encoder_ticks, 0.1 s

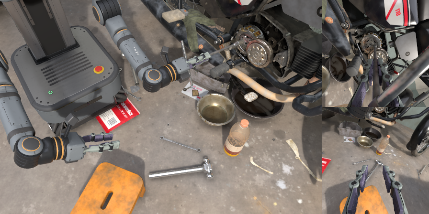R joints 28 1 57 61 -81 67, 585 -27 399, 12 86 -50, 94 6 32, 36. L joints 15 -2 63 -88 -89 -7, 493 425 426, 3 100 -7, 33 6 94, 8. Torso joints 298. Camera 980 -93 1109, -48 31 -82, 57 82 -2
2369,2056,2698,2741,1125,2816,36,2220,2022,2761,1044,1040,1973,8,298

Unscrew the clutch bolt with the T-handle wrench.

2368,2056,2698,2741,1125,2816,36,2208,2023,2796,1058,1048,1547,0,298
